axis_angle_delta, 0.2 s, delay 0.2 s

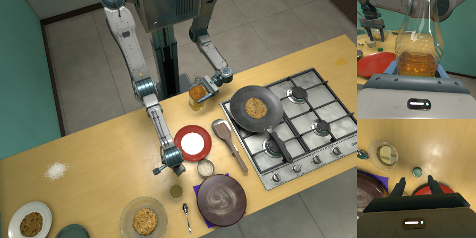R 743 -242 77, 0 0 -100, -96 -26 0, 60. L 430 -4 125, 17 -98 -12, -98 -18 0, 79. Camera 974 -273 1167, -39 12 -91, 37 93 -4

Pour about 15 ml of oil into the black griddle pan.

right position: 0.0 0.1 0.1
left position: -0.3 2.9 3.6; rotation: -0.23 0.96 0.13 8.9; gripper: 6.9
